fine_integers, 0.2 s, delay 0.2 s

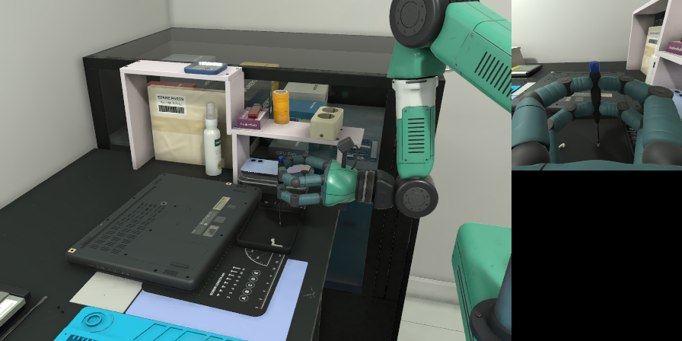R 305 481 895, 0 100 0, 100 0 0, 5, tips 19 -11 130, 18 10 130, -18 10 129, -18 -11 130. Camera -444 314 1280, 87 24 -44, 27 -96 0
30492,48051,89458,-12085,-12118,-12072,513,1851,-1136,12967,1842,977,12967,-1842,1022,12948,-1842,-1136,12994

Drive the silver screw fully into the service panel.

30490,48050,89461,-12078,-12119,-12080,0,1846,-52,12125,1742,-826,11761,-1942,-872,11633,-1942,965,11504
